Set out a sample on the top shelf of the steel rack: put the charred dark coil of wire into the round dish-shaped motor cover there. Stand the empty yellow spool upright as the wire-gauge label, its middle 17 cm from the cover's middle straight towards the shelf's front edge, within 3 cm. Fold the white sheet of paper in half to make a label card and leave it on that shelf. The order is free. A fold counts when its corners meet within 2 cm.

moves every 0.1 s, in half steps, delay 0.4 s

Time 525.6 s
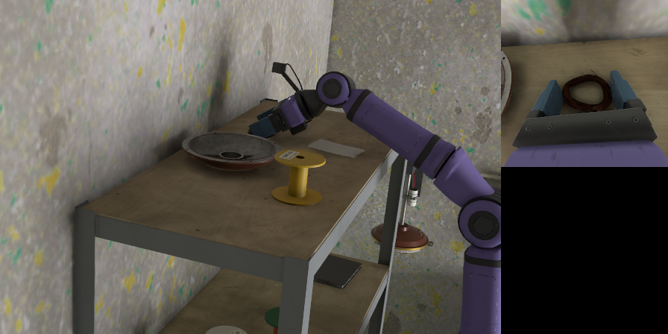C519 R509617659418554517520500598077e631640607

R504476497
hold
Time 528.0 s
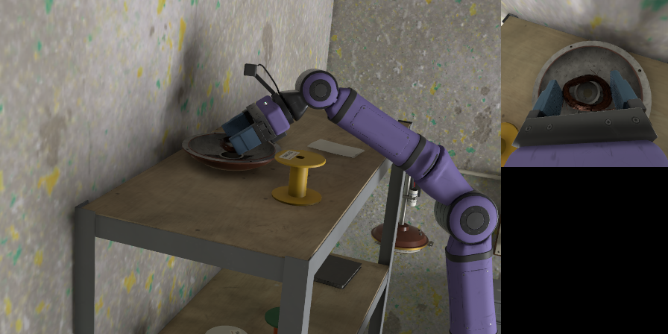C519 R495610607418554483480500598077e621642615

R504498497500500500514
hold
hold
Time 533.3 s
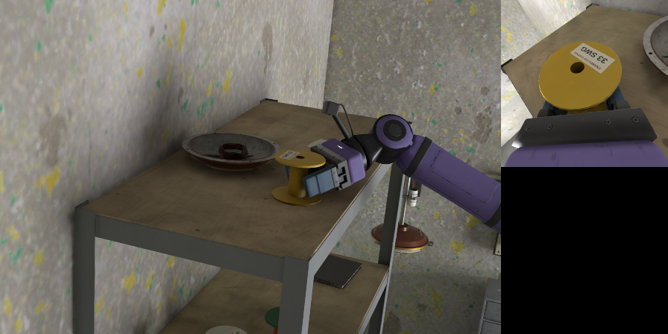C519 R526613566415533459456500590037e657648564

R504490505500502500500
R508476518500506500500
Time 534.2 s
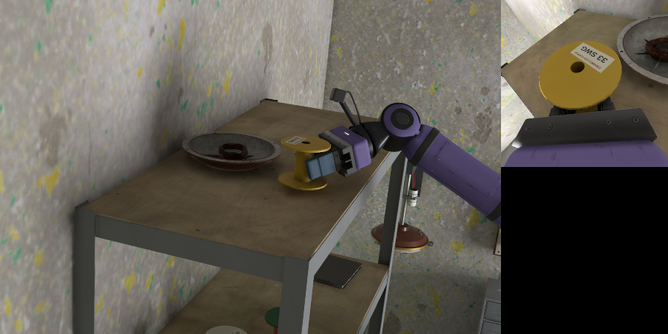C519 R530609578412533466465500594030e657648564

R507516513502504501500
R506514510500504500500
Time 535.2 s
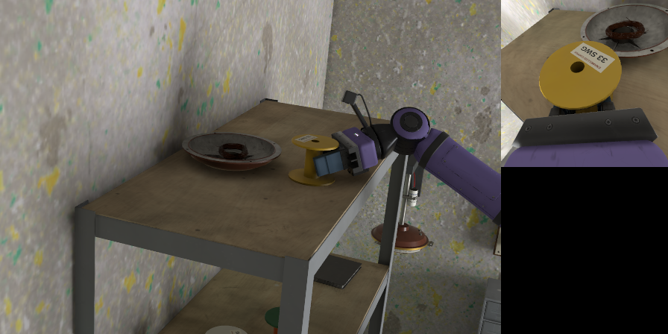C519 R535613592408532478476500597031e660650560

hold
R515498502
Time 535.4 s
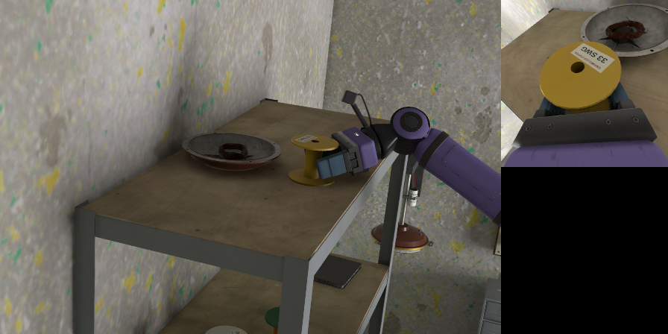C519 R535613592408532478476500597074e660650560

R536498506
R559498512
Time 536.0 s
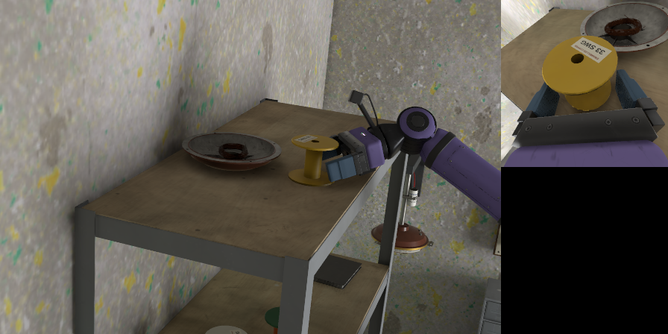C519 R540613593408532478476500597093e662651559

R560456515505500478500e478486522
R538468510503500483500
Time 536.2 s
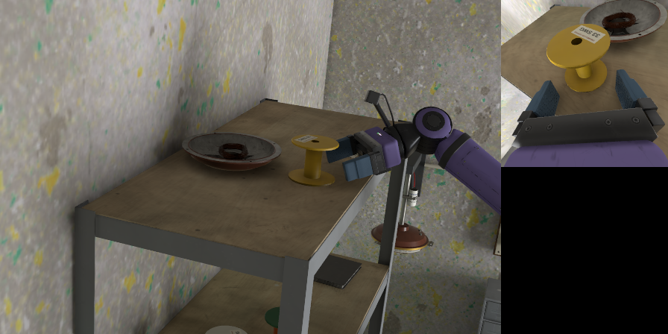C519 R551612596409534478476500597093e667653556

R517484503
R504496500501500498500
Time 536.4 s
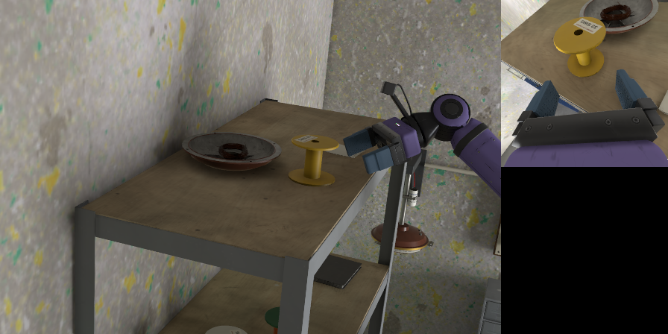C519 R560607598412543479476500597093e667652558

hold
hold
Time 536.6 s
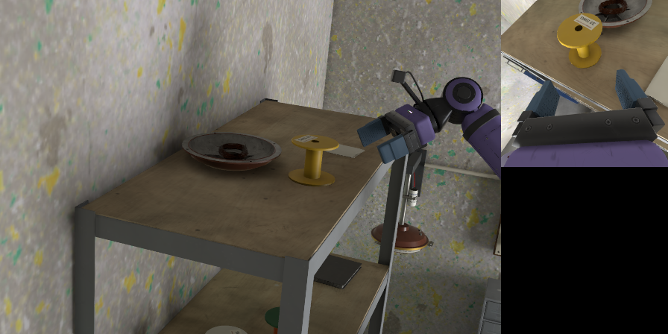C519 R564603599415549479476500597093e664651560

hold
hold
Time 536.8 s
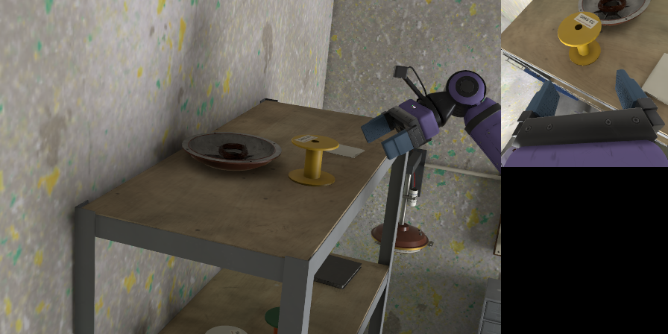C519 R565603599416550480476500597093e664650561

hold
hold
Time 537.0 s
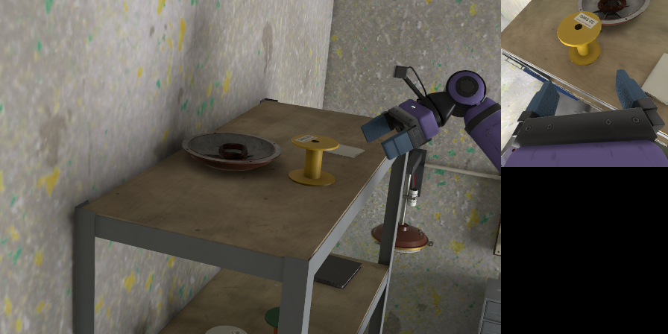C519 R565603600416550480476500597093e664650561

hold
hold
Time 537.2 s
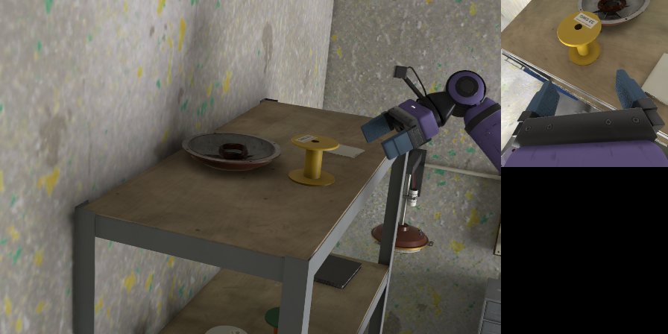C519 R565603600416550480476500597093e664650561

hold
hold
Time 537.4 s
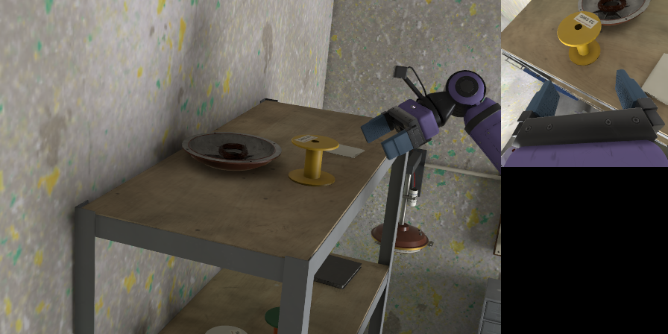C519 R565603600416550480476500597093e664650561

hold
hold
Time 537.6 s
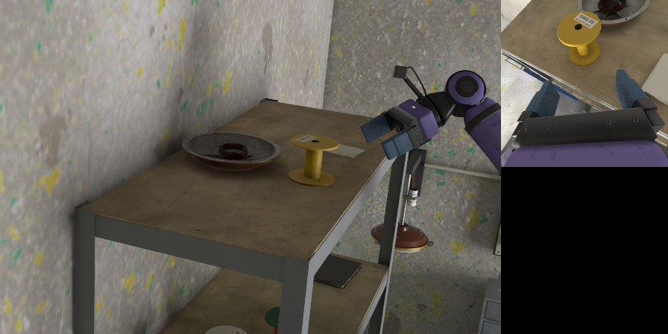C519 R565603600416550480476500597093e664650561

done
